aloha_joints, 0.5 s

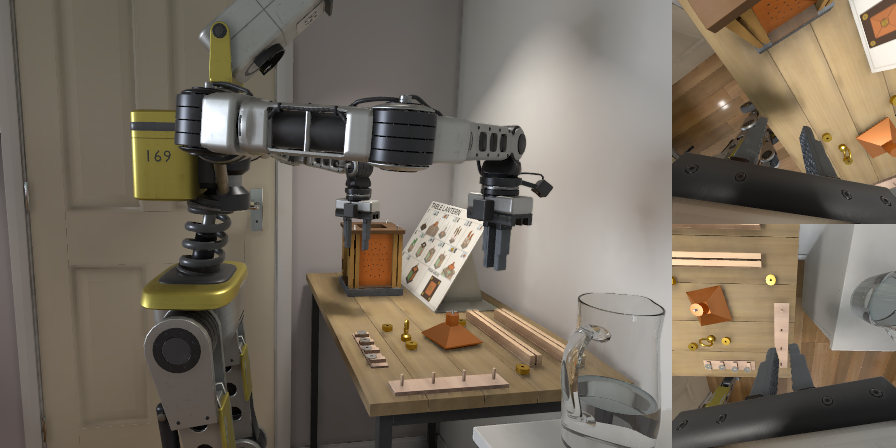R joints 86 26 -87 74 -94 90 25, 535 -137 1015, 0 0 -100, 38 -92 0, 16. L joints 66 76 -80 128 -103 83 107, 322 294 963, 0 1 -100, 81 -59 -1, 43. Torso joints 490. Base. Camera 218 -959 1199, 4 99 -14, 100 -4 2
[1.153, 1.333, -1.396, 2.241, -1.793, 1.456, 1.859, 0.40, 1.495, 0.457, -1.512, 1.283, -1.641, 1.575, 0.429, 0.14, 0.490, 0.000, 0.000, 0.000]

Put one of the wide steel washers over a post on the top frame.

[1.060, 0.984, -1.507, 2.188, -2.013, 1.443, 1.796, 0.36, 1.495, 0.458, -1.511, 1.283, -1.641, 1.574, 0.429, 0.14, 0.490, 0.000, 0.000, 0.000]
